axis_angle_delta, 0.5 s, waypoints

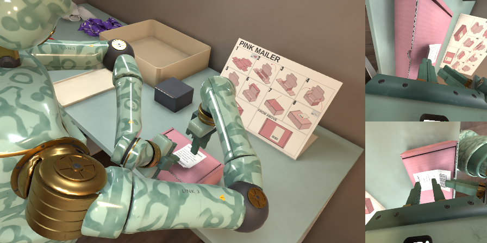R 497 -111 130, -1 13 -99, -99 -13 0, 28. L 426 -89 99, 76 9 -64, 64 7 77, 0. Base. Camera 9 -545 733, 54 57 -62, 78 -62 10

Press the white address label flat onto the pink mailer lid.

right position: -0.6 2.5 -4.4; rotation: 0.83 0.27 -0.49 0.5
left position: 0.0 0.0 -0.1; rotation: 0.18 0.98 0.03 0.5; gripper: 0.0
base: 0.0 0.0 0.0
